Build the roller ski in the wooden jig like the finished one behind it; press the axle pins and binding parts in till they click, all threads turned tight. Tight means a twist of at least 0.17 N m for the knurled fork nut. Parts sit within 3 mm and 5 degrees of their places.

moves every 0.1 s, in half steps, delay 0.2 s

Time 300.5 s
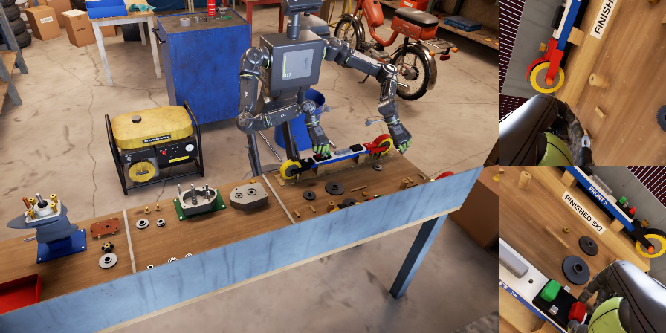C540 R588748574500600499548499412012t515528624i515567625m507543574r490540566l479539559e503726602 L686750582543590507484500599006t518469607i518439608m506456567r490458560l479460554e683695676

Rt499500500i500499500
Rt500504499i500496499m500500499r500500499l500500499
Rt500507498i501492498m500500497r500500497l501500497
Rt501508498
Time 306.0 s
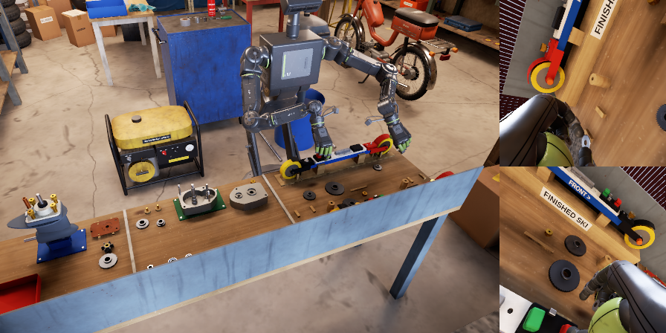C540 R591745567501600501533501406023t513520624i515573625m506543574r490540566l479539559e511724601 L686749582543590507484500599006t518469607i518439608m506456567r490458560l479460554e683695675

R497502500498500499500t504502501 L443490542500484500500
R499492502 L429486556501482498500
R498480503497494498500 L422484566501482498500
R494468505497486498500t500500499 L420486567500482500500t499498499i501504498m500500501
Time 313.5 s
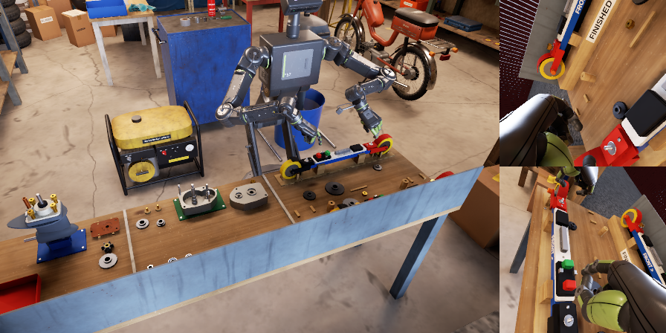C540 R571735573500600500599500486000t532578595i529610621m505540564r490538559l478537555e481713598 L655739601542589516463500593035t518486619i514416623m506456574r490460566l479461560e680699670

hold
hold
hold
R477514507498502499500 L470494490495498509500t500492502i500507502e492502481
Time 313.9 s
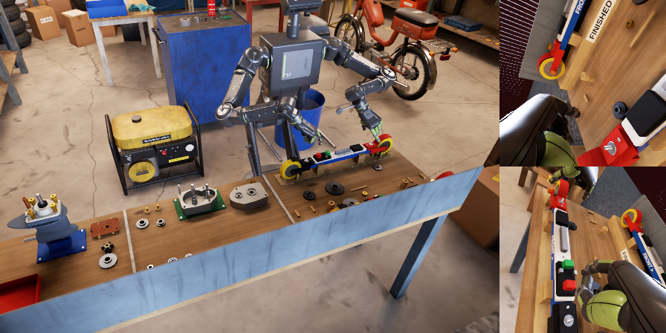C540 R571735573500600500599500486000t532578595i529610621m505540564r490538559l478537555e481713598 L655739601542589516463500593070t516511623i515395624m506456574r490460566l479461560e680699670

R461530508 L439490478492496517500t500482502i500517502e478510460
R485532503 L415488470491494518500e466516443
R521524496 L404488464490494520500i500511500e455522437
R526514495 L404488461491494521500t500491499i500509499
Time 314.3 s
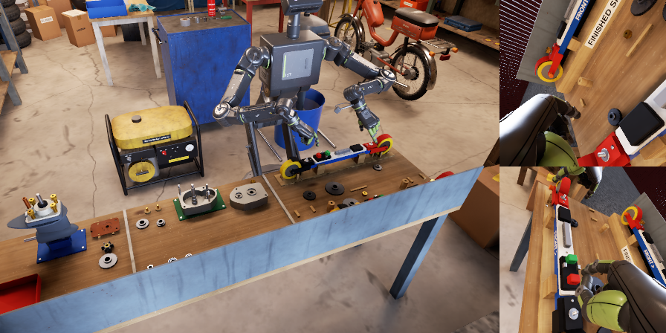C540 R567739574500600499599500485000t532578595i529610621m505540564r490538559l478537555e476714601 L646739598535593514461501592054t515501625i515406626m506456574r490460566l479461560e676701663

L405490462491494521500t500489500i500510500
R500498503 L401488464490494520500t500489500i500511500
L401488464490494520500t500489500i500511500
L403490465490496520500t500492500i500505500e439512451
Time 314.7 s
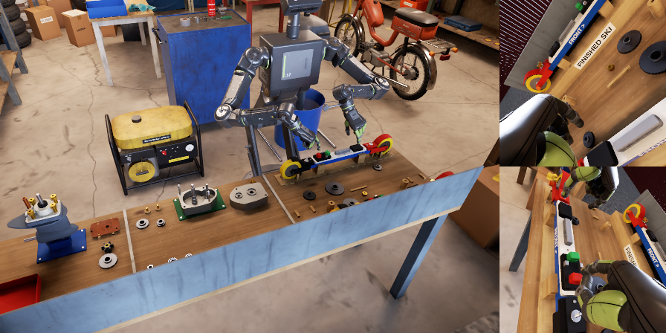C540 R571742573500600500599500485000t532578595i529610621m505540564r490538559l478537555e479715601 L625737589520598508457501590035t515487625i515419625m506456574r490460566l479461560e663707650

L410496466490496520500t500498500i500505500
L434512474492496517500t500498500
L458526485494496511500t500498499i500505499m500500499l500500499
L481518495496498505500t500500499i500501500m499500500l501500500
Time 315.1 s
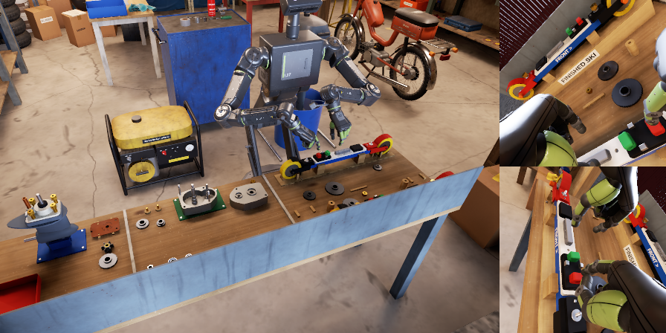C540 R570742573500600500599500485000t532578595i529610621m505540564r490538559l478537555e479716601 L604736581505600502453501589023t515479625i515427626m506456574r490460566l479461560e651710641

L494504501498500503500t500499500l501500500
Lm500500501l500500501
hold
hold
